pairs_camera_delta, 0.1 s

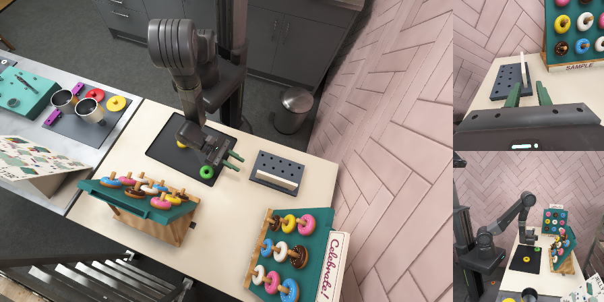R 47 52 841, 85 51 12, -44 82 -36, 32. Base. Camera 888, -1 -41 -91

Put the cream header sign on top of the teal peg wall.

position x=+30 y=+7 z=+4 rotation rx=-0.3 ry=-1.5 rz=-3.2 | base forward=+0 left=+0 turn_left=+0.0
